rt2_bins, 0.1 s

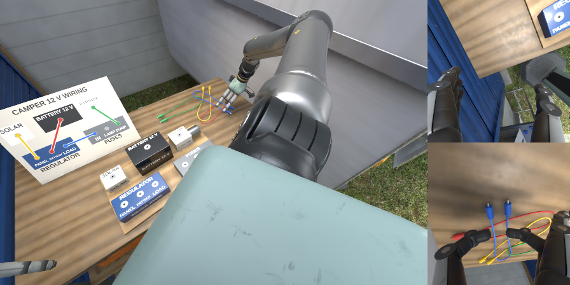R 334 -763 54, 28 12 -95, 19 97 17, 23, tips 0 -22 129, 23 98 133, 0 19 131, -23 98 133. L 481 130 220, 17 1 -99, -83 -54 -15, 126, tips 0 76 145, 23 -74 147, 0 -74 147, -23 -74 147. Base. Head -63 54. Camera 87 -69 679, 26 -53 -81, -89 -45 0

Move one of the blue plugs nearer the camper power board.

0 128 127 126 128 128 128 208 128 128 128 128 128 128 128 128 128 128 128 128 128 128 128 128 128 128 0 128 128 128 128 128 128 128 128 128 128 128 128 128 128 128 128 128
